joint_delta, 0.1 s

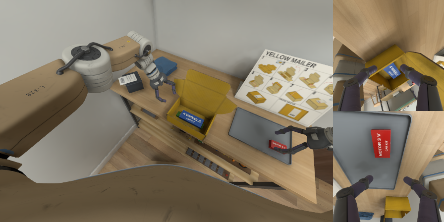R joints 77 90 -96 95 -58 17 -58, 293 -501 90, 17 34 -92, -90 43 0, 70, tips 0 -44 146, 0 43 146. L joints 85 -8 -105 22 -65 38 -108, 492 23 119, -9 -49 -87, 58 -73 35, 53, tips 0 35 146, 0 -34 147. Torso joints 546. Base. Head 5 57. Camera 88 3 601, 53 5 -84, 8 -100 0

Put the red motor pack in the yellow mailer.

R485481502364474560387501t500500500i500500500 L500500500500500500500501t500500500i500500499 B500500500
